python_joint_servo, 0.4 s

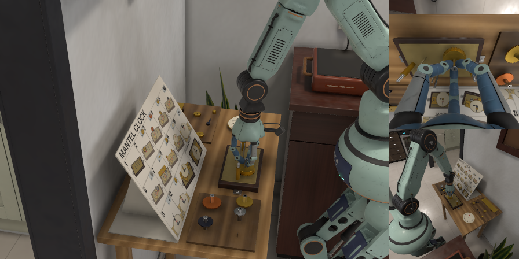R joints -6 22 126 -2 23 -39, 365 40 866, 1 0 -100, 69 72 1, 6, tips 0 -11 146, 11 6 147, -9 5 147. Torso joints 270. Base. Camera 597 1303 1816, -5 -83 -55, -100 6 0
arm.servo_j([-0.100, 0.387, 2.207, -0.029, 0.399, -0.679])
arm.gripper.move(0.006)
arm.move_thumb(0.000, -0.011, 0.146)
arm.move_index(0.011, 0.006, 0.147)
arm.move_middle(-0.009, 0.005, 0.147)
torso.move(0.270)
base.move(0.000, 0.000, 0.000)

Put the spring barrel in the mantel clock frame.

arm.servo_j([-0.098, 0.396, 2.207, -0.030, 0.389, -0.679])
arm.gripper.move(0.000)
arm.move_thumb(0.002, -0.001, 0.141)
arm.move_index(-0.004, -0.002, 0.139)
arm.move_middle(0.001, -0.003, 0.141)
